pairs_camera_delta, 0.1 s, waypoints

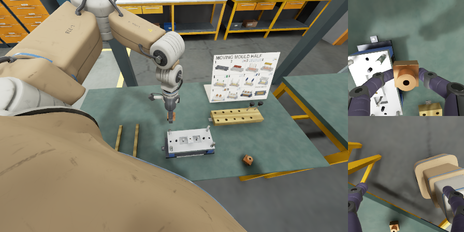R 499 338 325, 0 57 82, -82 47 -33, 123, tips 0 -70 146, 0 69 147. L -13 -1 567, 1 57 82, 2 -82 57, 31, tips 0 24 145, 0 -23 146. Base. Head 35 55. Camera 633, 0 -57 -82

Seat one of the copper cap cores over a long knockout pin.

R: position x=+0 y=+0 z=+0 rotation rx=+0.8 ry=-0.2 rz=+0.2 grip=+1 thumb thumb_x=+0 thumb_y=+0 thumb_z=+0 index index_x=+0 index_y=+1 index_z=+0 | L: position x=+29 y=+34 z=-30 rotation rx=-0.5 ry=-0.2 rz=-0.5 grip=-15 thumb thumb_x=+0 thumb_y=-33 thumb_z=-17 index index_x=+0 index_y=+47 index_z=-28 | base forward=+0 left=+0 turn_left=+0.0
